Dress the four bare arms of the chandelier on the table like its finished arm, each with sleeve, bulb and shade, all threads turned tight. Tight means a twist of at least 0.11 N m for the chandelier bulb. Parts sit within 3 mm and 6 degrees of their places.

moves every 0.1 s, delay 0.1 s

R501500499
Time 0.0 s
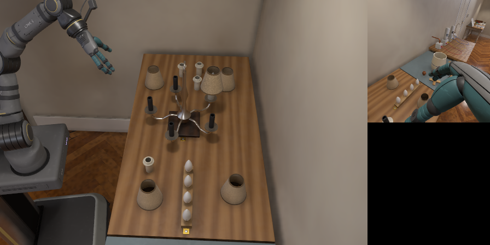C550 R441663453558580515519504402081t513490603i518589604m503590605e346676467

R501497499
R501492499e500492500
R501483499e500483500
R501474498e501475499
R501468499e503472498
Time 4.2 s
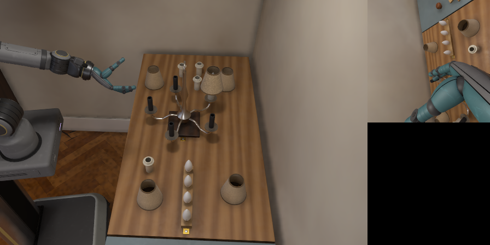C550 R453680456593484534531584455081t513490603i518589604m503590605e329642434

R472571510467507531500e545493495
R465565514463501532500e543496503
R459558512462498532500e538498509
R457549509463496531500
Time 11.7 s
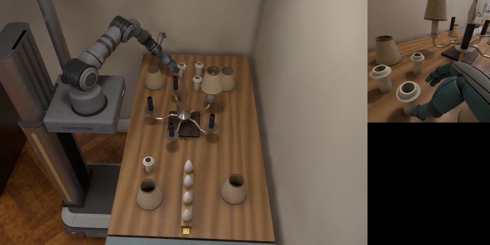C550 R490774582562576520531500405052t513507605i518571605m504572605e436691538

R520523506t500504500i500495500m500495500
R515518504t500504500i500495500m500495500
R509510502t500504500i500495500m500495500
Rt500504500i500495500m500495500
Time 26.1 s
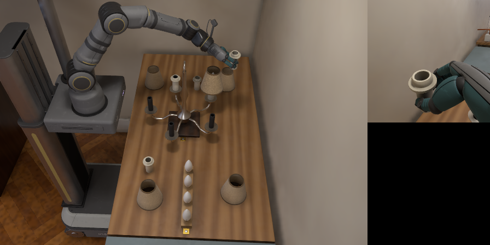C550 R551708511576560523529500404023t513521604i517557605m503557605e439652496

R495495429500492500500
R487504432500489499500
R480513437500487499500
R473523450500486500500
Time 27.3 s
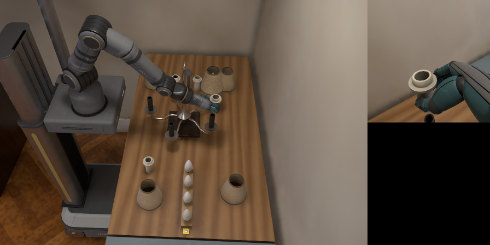C550 R531731472563560548560501420023t513521604i517557605m503557605e430648468

R499513499
R500505499500499500500
hold
hold
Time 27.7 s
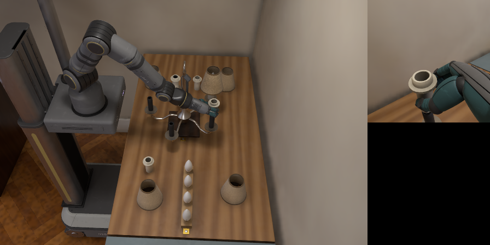C550 R530737472563560550562501421023t512521604i517557605m503557605e434651465

hold
R500500501499500501500
R500500502498500502500
R500501503497500503500
R500501503498500503500
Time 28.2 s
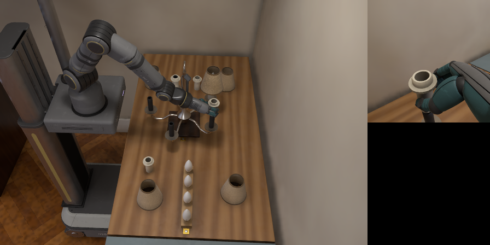C550 R530737473562561549562500422023t512521604i517557605m503557605e434651465

R500501502498500502500
R500502501
R500505500
R500508500
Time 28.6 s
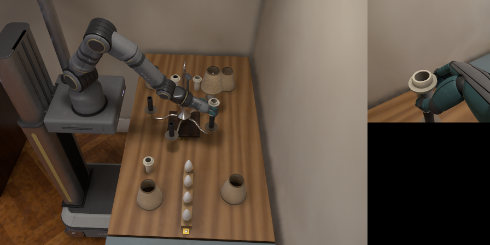C550 R530738473560564548562500422023t512521604i517557605m503557605e434650467

R500511499
R500513500
R500518500
R501522500
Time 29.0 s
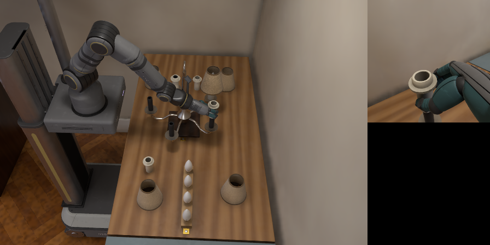C550 R530742473560564548562500422023t512521604i517557605m503557605e436652466

R501528499
R500531499
R500531500
R500527500
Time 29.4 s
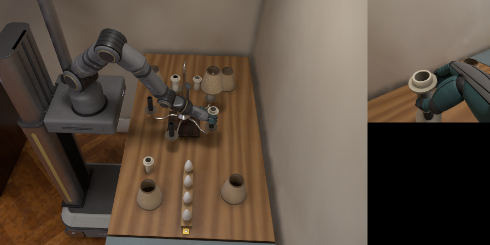C550 R530751473560564548562500422024t512521604i517557605m503557605e441657463

R500521500
R500515499
R500509499
hold
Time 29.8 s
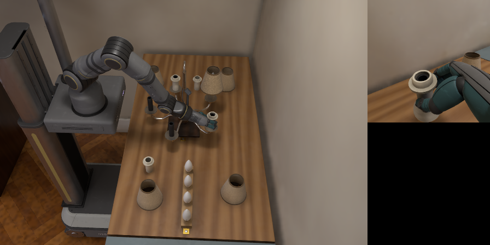C550 R530758473560564548562500422023t512521604i517557605m503557605e446662461

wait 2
R500500500t501508498i500495499m500497499
R499500500t499500500i500499500m500499500
R499499499t500499500i500501500m500501500
Rt500499500i500502500m500502500
R497497497t500499500i500502500m500503500
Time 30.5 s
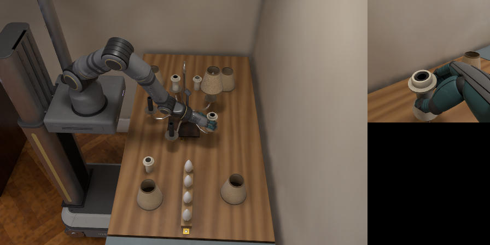C550 R530759473560564548562500422026t513519604i518557605m503558605e447663460

R494493495t500498500i500503500m500503500
R486485489500501501500t500491500i500509500m500508500
R479478483499502502500t500485500i500515500m500513500
R475475478497508504500t500488500i500512500
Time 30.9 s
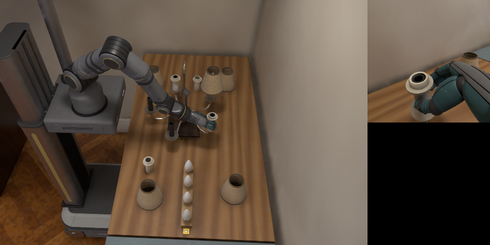C550 R528757472560564547562500421033t513517604i518562605m503562605e444661460

R474478475495514507500t500493500m501507500
R476484474494518509500
R479489475494520511500
R481493475494520512500
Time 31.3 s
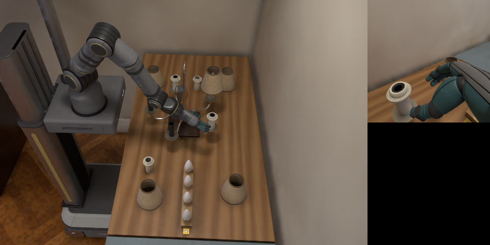C550 R519750464561570537551500414056t512505605i518573605m503573605e436652466

R483495476495519513500
R484497475495518515500
R485499473495516517500
R486501471495513519500
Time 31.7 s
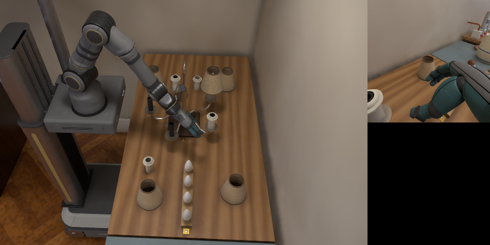C550 R513748454556580519531500405056t512505605i518573605m504573605e432647474

R488504469495510521500
R490507467495506522500
R492511466496504523500
R494516465496502523500
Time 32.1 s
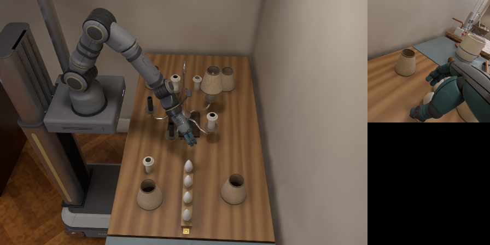C550 R508749444539592507518500402056t512505605i518573605m504573605e433648476

R497520466496501523500
R499522471496501522500
R501522477497501519500
R501519485498501514500
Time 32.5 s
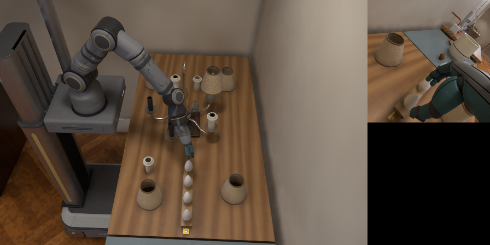C550 R506755432513599502516500401056t512505605i518573605m504573605e440653471

R501514492499501509500
hold
hold
hold
